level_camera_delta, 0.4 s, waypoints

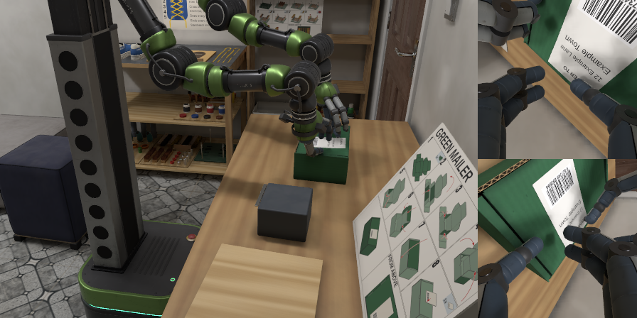R 223 464 1046, 47 65 60, 38 -76 52, 22, tips 0 -24 148, 12 15 147, -12 15 147. L 281 455 1108, 31 75 -58, -4 62 78, 27, tips 0 23 146, 12 -21 147, -12 -21 146. Base. Camera 1378, -1 44 90, 100 1 0

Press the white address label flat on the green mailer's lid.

R497516492500500501504t500497500i500500500m500500500 L508499490474505509499t500500500i500500500m500500500 B500500500
